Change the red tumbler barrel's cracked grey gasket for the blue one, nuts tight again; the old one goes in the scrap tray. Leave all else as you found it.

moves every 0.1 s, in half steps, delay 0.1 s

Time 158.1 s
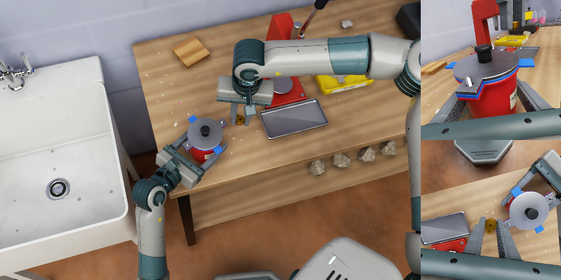C564 R522731375500600501400500502024e607652360 L506757377560525576578500438089e468790257

R387480451500370500500
R381496452500370500500
R379508453500376500500
R393520459500398500500
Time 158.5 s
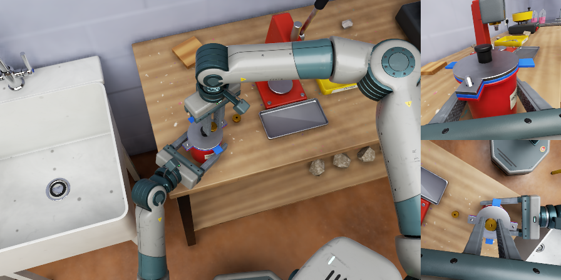C564 R503728367501600500427500432024e590654359 L506757377560525576578500438089e468790257

R414530466501424502500
R450534480501454502500
R479532488
R496522495
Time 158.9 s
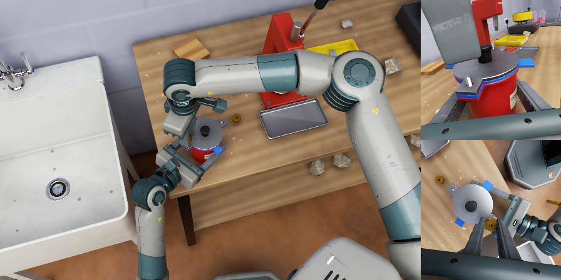C564 R489733362501600500462500408024e574660358 L506757377560525576578500438089e468790257

hold
hold
hold
hold
R504498498
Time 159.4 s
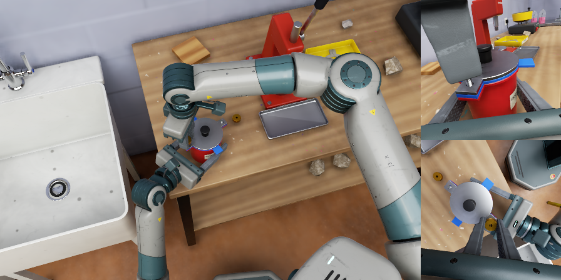C564 R489736362500600500463500407024e573662358 L506757377560525576578500438089e468790257

R505502497
R505506497
R504508498
R504508498
R504510498
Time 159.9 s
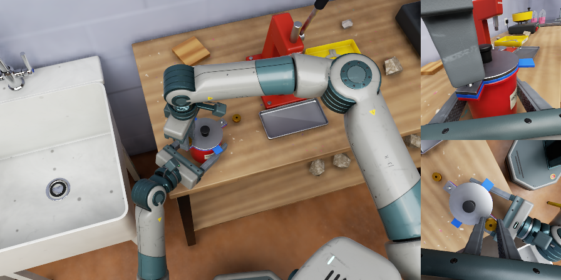C564 R489737362500600500463500407024e574663358 L506757377560525576578500438089e468790257

R503510496
R502510499
R502506499
hold
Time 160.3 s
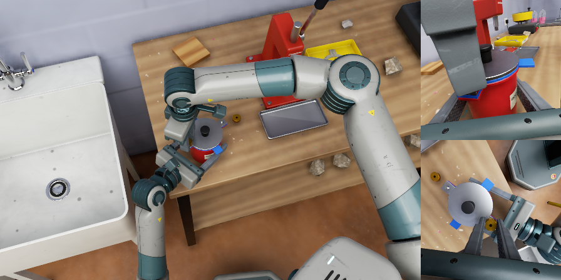C564 R489739362500600500463500407024e574664358 L506757377560525576578500438089e468790257

hold
R504502498500546500500e499492498
R504502498500592500500
R504502498500628500500
R504502498500640500500
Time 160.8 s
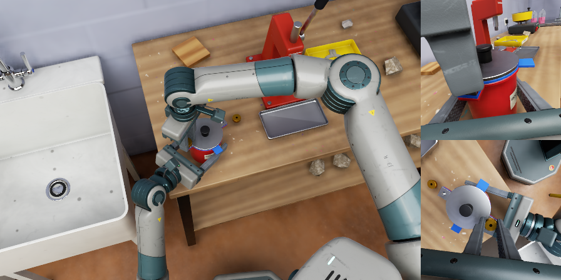C564 R489739362500600500444500417024e574663358 L506757377560525576578500438089e468789257

R504502498500642500500e496476493
R504502498500644500500
R504502498500644500500
R504502498500644500500
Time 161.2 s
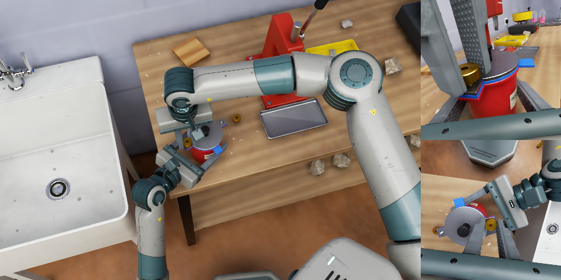C564 R489739362500600500401500484024e573659357 L506757377560525576578500438089e468789257

R504502498500644500500
R504502500500644500500e492470488
R506502499500644500500
R506502499500644500500
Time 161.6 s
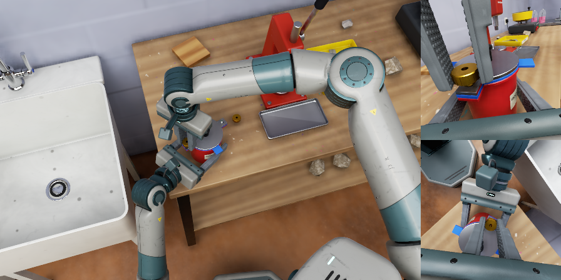C564 R489739362500600500422500563024e572654355 L506757377560526576578500438089e468789257

R505502497500642500500 L502498499500500500500
R505502497502642499500
R505502497499644498500e482462478
R505502497499644498500
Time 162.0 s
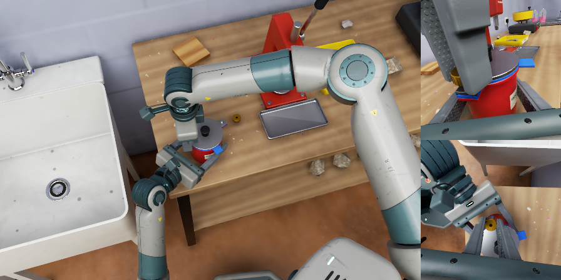C564 R489739362499600500504500600024e570646352 L506757377560526576578500438089e468789257

R505502497499644498500
R505502497499644498500
R505502496499644498500
R505502496500644500500
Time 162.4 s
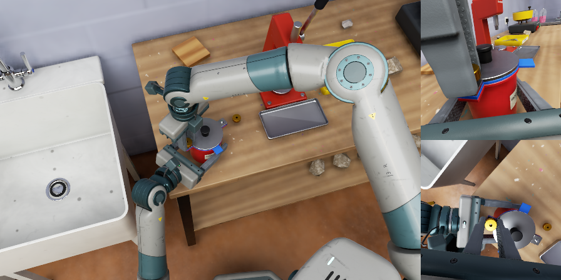C564 R489739362499600500570500571024e568641348 L506757377560526576578500438089e468790258

R505500496500644500500
R505500496500642500500e465460461
R505500496499642498500
R505500496499642498500
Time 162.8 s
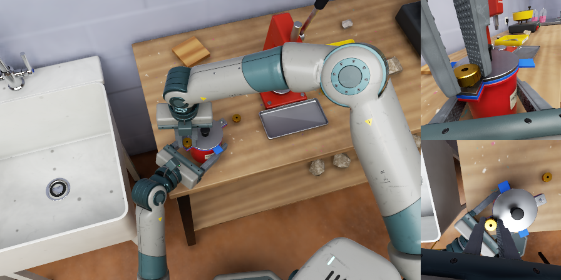C564 R489739362499600500599501485024e562632341 L506757377560526576579500438089e468790258

R504500494500640500500
R503500496500632500500e470478470
R503500496500598500500e482492486
R503500496500556500500
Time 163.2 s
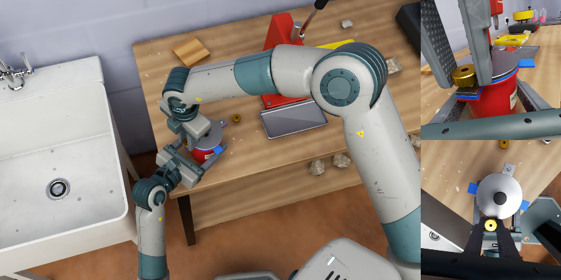C564 R489739362500600500565501424024e558628336 L506757377560526576579500438089e468790258

hold
hold
hold
hold
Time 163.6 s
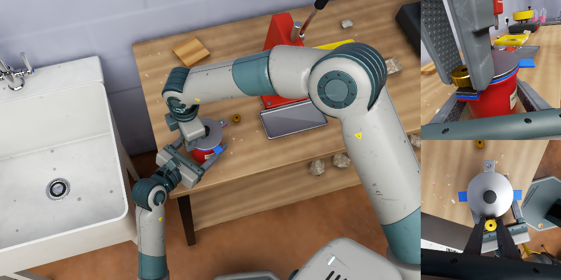C564 R489739362500600500545501411024e557627335 L506757377560526576578500438089e468789258

R503500496500500500513
hold
hold
hold
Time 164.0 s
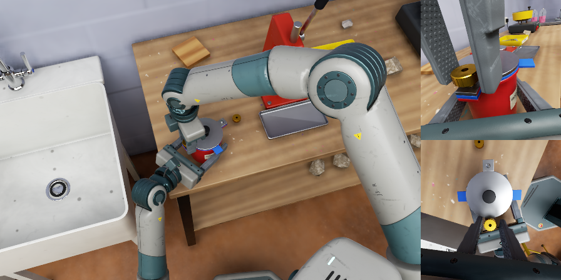C564 R489739362500600500545500411037e557627335 L506757377560526576578500438089e468789258

R502498499500482500500e512520521
R501498497499438498500e543552557
R501498497500398500500e559580580
R503498501500372500500
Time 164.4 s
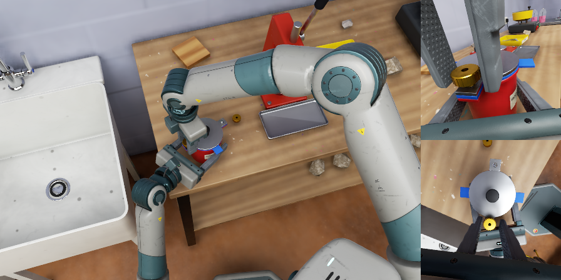C564 R489739361501600500562500421037e560630338 L506757377560526576578500438089e468789258

R504498503501362502500
R502498499500360500500
R501498497500358500500
R502498499500358500500
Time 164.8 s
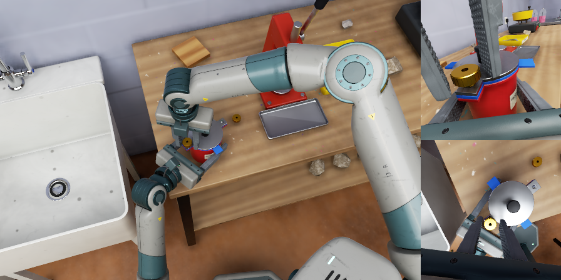C564 R489739361500600500599500490037e568641348 L506757377560526576578500438089e468790258

R502498499500358500500
R502498499500360500500
R502498499500360500500
R501498497500358500500
